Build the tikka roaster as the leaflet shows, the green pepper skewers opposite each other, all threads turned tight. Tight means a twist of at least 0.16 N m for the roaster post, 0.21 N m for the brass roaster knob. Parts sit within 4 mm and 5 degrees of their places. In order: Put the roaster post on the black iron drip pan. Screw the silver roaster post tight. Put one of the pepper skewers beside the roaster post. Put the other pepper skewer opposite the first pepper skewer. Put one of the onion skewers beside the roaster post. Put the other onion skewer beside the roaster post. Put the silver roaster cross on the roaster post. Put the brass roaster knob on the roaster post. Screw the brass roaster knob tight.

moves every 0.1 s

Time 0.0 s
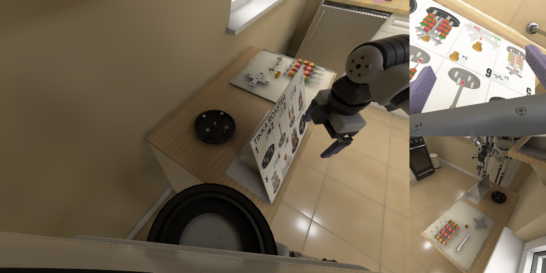C555 R583591314513599502506502400110e587543224 E505555

hold
E492501
E470502
E438504
E403506
E374509
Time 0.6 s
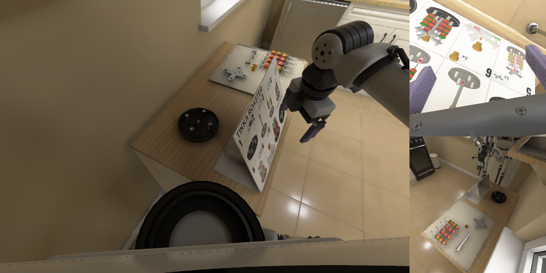C556 R565590329512599505525502403110e587542241 E494556

E355510
E348511
E354510
E371509
E400507
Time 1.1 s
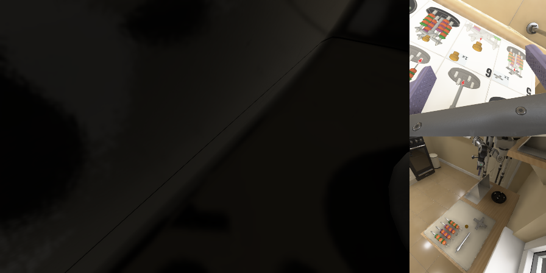C559 R484590347505599512584502446110e559541297 E451559

E436504
hold
hold
hold
hold
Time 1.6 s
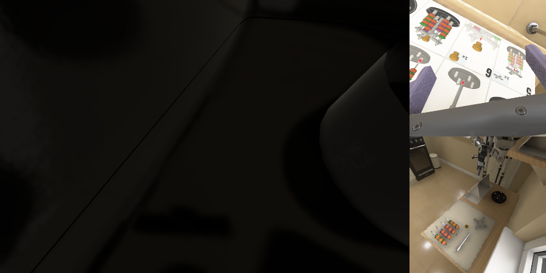C560 R460589340503599513594502466110e544541308 E438560

hold
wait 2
E511498
E535494
E569488
E603481
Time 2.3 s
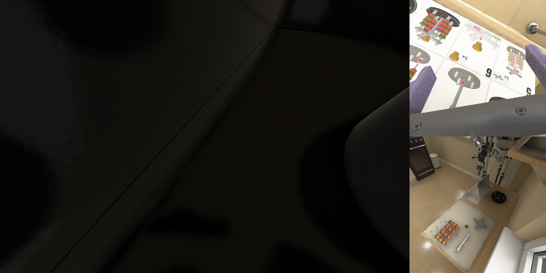C558 R477590345505599512587502452110e555542300 E447558

E631476
E649472
E655471
E649472
E631476
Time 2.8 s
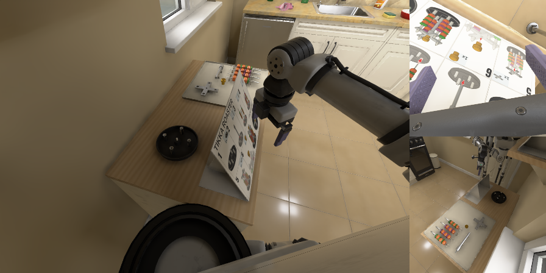C550 R560592330512599505530502405110e586544244 E491550

E603481
E568488
hold
hold
hold
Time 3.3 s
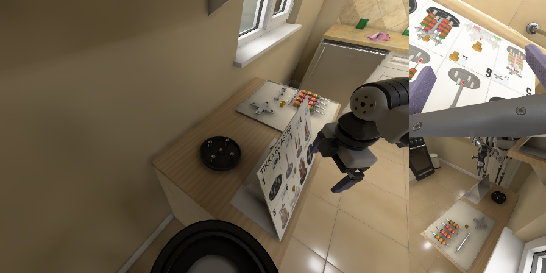C547 R587593308513599502501502400110e586545218 E508547

hold
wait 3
R500497500e500497500
R500489500e500489500
R500481500e500481500
R500476500e500477500
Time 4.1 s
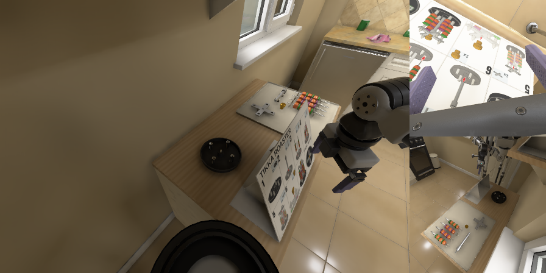C547 R587593308513599502501502400110e586544217 E508547

R500475500e500477500
R500477500e500478500
R500484500e500481500
hold
R500499500
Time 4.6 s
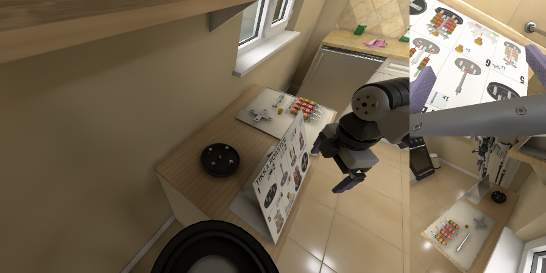C547 R587593308513599502501502400110e586545217 E508547

hold
hold
hold
hold
B499497502
B497493504
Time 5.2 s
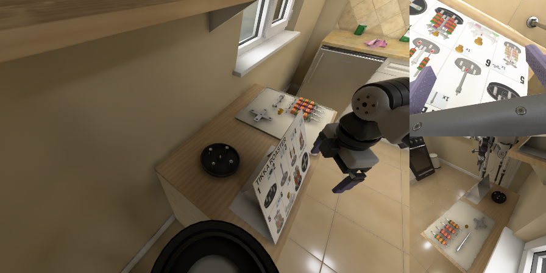C547 R587593308513599502501502400110e586545217 E508547

B494488507
B492484510
B490479513
B488475516
B486471518
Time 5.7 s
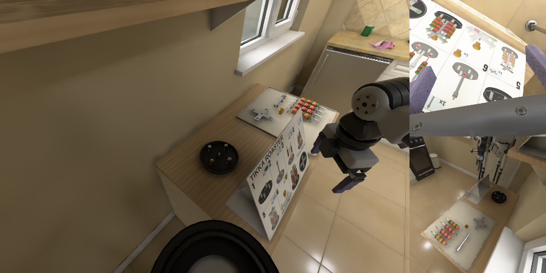C547 R587593308513599502501502400110e586545217 E508547

B485467521
B483464523
B482461524
B481458525
B480456527
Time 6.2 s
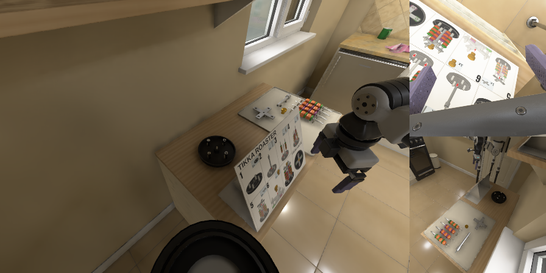C547 R587593308513599502501502400110e588545217 E508547

B480455529
B479454529
B479453529
B479453529
B479454529
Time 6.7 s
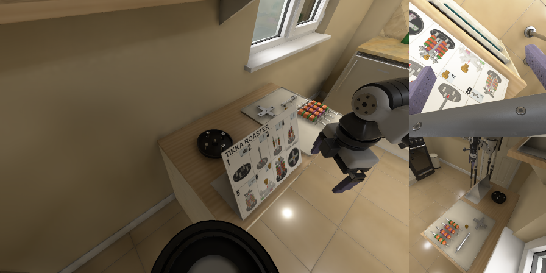C547 R587593308513599502501502400110e588545217 E508547

B479455528
B480457527
B481459525
B482461524
B483464523
